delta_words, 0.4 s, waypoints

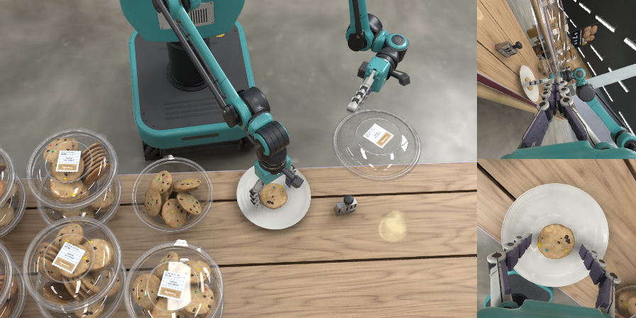R 101 1410 635, 7 99 -11, -82 -1 -57, 97. L 311 1267 822, -55 -8 -83, -4 -99 12, 0. Camera 1435, 0 89 47, 100 0 0

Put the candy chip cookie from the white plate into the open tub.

R right 1 tipaway 0 close 21 L right 0
